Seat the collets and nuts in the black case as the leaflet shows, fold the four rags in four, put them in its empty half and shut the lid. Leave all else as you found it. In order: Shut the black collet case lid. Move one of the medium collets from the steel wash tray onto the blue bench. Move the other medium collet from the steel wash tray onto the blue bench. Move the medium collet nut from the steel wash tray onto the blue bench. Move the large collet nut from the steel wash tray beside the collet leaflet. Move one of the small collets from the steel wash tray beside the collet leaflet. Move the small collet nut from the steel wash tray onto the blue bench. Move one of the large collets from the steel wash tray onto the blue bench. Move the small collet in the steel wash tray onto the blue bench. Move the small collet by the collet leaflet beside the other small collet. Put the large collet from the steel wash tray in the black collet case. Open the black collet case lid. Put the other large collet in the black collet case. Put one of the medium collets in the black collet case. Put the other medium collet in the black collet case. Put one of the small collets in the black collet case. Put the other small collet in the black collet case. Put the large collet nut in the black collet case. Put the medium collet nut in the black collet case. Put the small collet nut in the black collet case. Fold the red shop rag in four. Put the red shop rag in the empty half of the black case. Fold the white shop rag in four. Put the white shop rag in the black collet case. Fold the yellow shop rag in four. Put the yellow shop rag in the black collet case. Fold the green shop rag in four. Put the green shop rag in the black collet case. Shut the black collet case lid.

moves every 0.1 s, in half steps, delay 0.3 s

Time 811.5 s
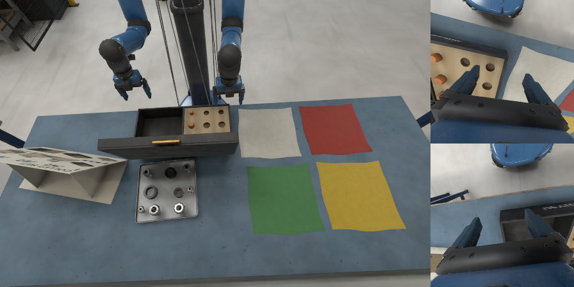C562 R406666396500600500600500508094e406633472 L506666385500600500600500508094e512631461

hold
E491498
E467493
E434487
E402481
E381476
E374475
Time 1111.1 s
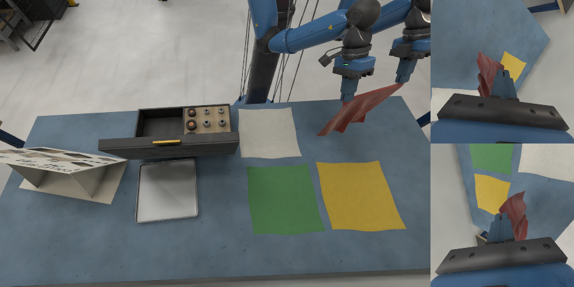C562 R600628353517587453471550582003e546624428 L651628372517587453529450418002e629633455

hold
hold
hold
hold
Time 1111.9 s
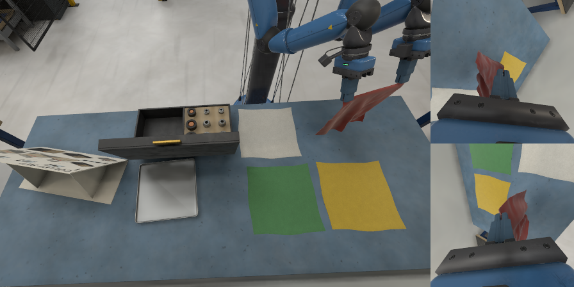C562 R600628353517587453471550582003e546624428 L651628372517587453529450418002e629633455

hold
hold
hold
hold
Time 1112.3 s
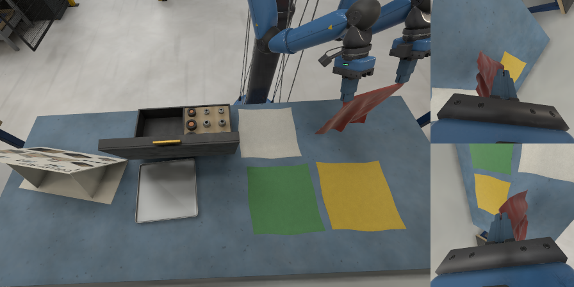C562 R600628353517587453471550582003e546624428 L651628372517587453529450418002e629633455

hold
hold
hold
hold
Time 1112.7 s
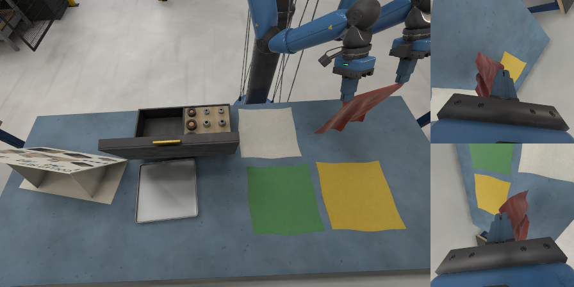C562 R600628353517587453471550582003e546624428 L651628372517587453529450418002e629633455

hold
hold
hold
hold
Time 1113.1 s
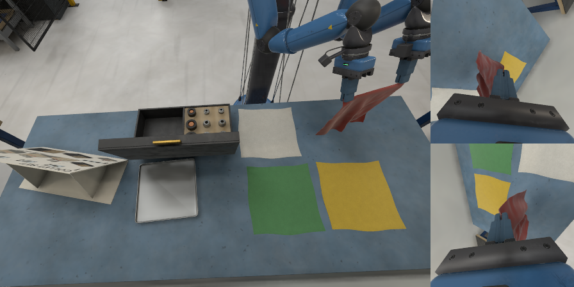C562 R600628353517587453471550582003e546624428 L651628372517587453529450418002e629633455

hold
hold
hold
hold
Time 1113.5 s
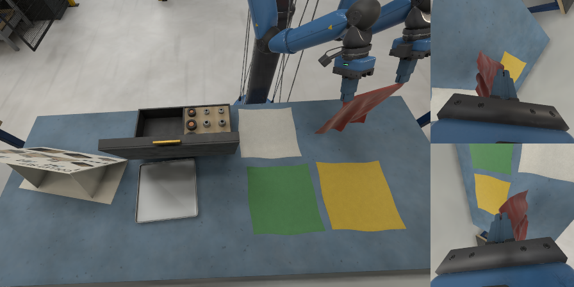C562 R600628353517587453471550582003e546624428 L651628372517587453529450418002e629633455

hold
hold
R501502484500504500500 L503500482500502500500
R503504466502510500500 L507502462502506500500
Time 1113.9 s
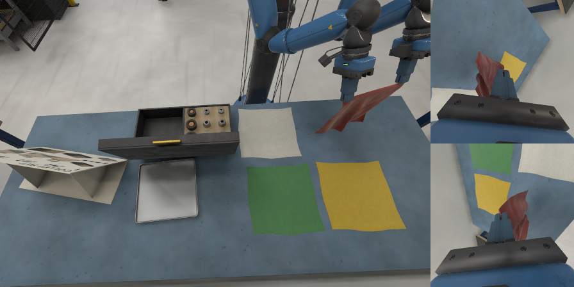C562 R600628353517587453471550582003e546624428 L651628372517587453529450418002e629633455

R504506452502514500500 L510506449502510500500
R504506444502518500500 L511506441502512500500
R505506442502518500500 L511506439502512500500
R504508446504518502500 L511504439502512498500
